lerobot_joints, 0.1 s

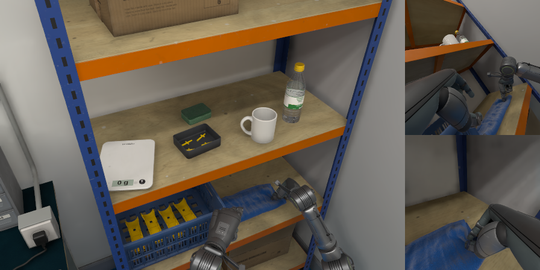R joints 58 47 95 25 -108 74, 776 -467 548, 46 27 -85, 54 -84 3, 0, tips 19 42 149, 20 61 150, 8 52 84, -12 48 74, -25 47 67. L joints 79 -10 106 23 -91 8, 624 -179 713, 46 -54 -70, -45 54 -71, 25, tips 18 -26 148, 18 -86 149, 7 -52 89, -12 -48 79, -25 -46 70. Torso joints 31. Camera -6 252 1682, 71 -34 -62, -45 -89 -2
{"right_j1.pos": 58.1, "right_j2.pos": 46.8, "right_j3.pos": 94.5, "right_j4.pos": 25.0, "right_j5.pos": -108.0, "right_j6.pos": 73.7, "right_grip.pos": 0, "right_thumb_x.pos": 18.7, "right_thumb_y.pos": 41.9, "right_thumb_z.pos": 148.5, "right_index_x.pos": 19.7, "right_index_y.pos": 61.3, "right_index_z.pos": 149.5, "right_middle_x.pos": 7.6, "right_middle_y.pos": 52.3, "right_middle_z.pos": 83.8, "right_ring_x.pos": -11.7, "right_ring_y.pos": 48.2, "right_ring_z.pos": 74.3, "right_little_x.pos": -24.9, "right_little_y.pos": 47.4, "right_little_z.pos": 67.1, "left_j1.pos": 78.7, "left_j2.pos": -10.5, "left_j3.pos": 105.7, "left_j4.pos": 23.0, "left_j5.pos": -91.3, "left_j6.pos": 8.3, "left_grip.pos": 22, "left_thumb_x.pos": 17.9, "left_thumb_y.pos": -26.0, "left_thumb_z.pos": 147.8, "left_index_x.pos": 18.1, "left_index_y.pos": -85.8, "left_index_z.pos": 149.2, "left_middle_x.pos": 7.4, "left_middle_y.pos": -52.0, "left_middle_z.pos": 88.6, "left_ring_x.pos": -11.6, "left_ring_y.pos": -47.9, "left_ring_z.pos": 78.7, "left_little_x.pos": -25.1, "left_little_y.pos": -46.3, "left_little_z.pos": 70.5, "t1.pos": 30.7}

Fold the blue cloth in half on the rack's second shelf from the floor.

{"right_j1.pos": 59.3, "right_j2.pos": 46.9, "right_j3.pos": 93.8, "right_j4.pos": 25.0, "right_j5.pos": -108.5, "right_j6.pos": 73.2, "right_grip.pos": 0, "right_thumb_x.pos": 18.6, "right_thumb_y.pos": 55.9, "right_thumb_z.pos": 144.6, "right_index_x.pos": 21.4, "right_index_y.pos": 48.5, "right_index_z.pos": 145.1, "right_middle_x.pos": 7.6, "right_middle_y.pos": 52.3, "right_middle_z.pos": 80.7, "right_ring_x.pos": -11.6, "right_ring_y.pos": 48.2, "right_ring_z.pos": 71.3, "right_little_x.pos": -24.9, "right_little_y.pos": 48.4, "right_little_z.pos": 64.1, "left_j1.pos": 78.7, "left_j2.pos": -10.5, "left_j3.pos": 105.7, "left_j4.pos": 23.0, "left_j5.pos": -91.3, "left_j6.pos": 8.3, "left_grip.pos": 22, "left_thumb_x.pos": 17.8, "left_thumb_y.pos": -26.1, "left_thumb_z.pos": 147.8, "left_index_x.pos": 17.5, "left_index_y.pos": -85.9, "left_index_z.pos": 149.7, "left_middle_x.pos": 7.4, "left_middle_y.pos": -52.2, "left_middle_z.pos": 88.8, "left_ring_x.pos": -11.7, "left_ring_y.pos": -47.9, "left_ring_z.pos": 78.6, "left_little_x.pos": -24.7, "left_little_y.pos": -46.3, "left_little_z.pos": 70.7, "t1.pos": 30.7}
